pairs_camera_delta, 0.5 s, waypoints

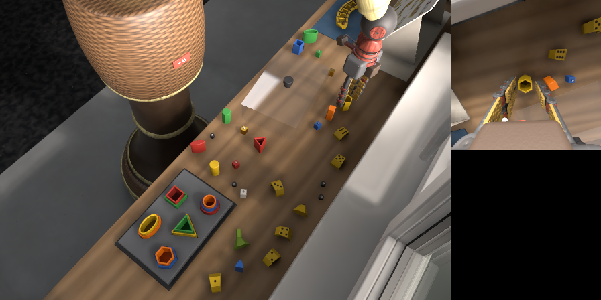R 371 -163 1108, 2 52 85, -78 54 -31, 45. Base. Camera 1684, -2 -52 -85

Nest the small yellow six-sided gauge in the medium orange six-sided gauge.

position x=+0 y=+0 z=+0 rotation rx=+0.0 ry=-0.1 rz=+0.1 grip=-45
